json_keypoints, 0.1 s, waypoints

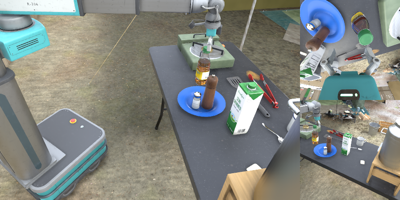R 535 -760 233, 1 -6 -100, 95 31 -1, 70. Camera -418 -1092 719, 63 44 -64, 58 -81 0
{"arm": {"points": [533.0, -752.5, 352.9, 492.1, -773.5, 233.4, 577.3, -745.9, 232.9]}}

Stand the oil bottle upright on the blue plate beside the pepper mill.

{"arm": {"points": [564.3, -739.1, 352.6, 521.2, -753.1, 232.8, 606.4, -725.4, 232.4]}}
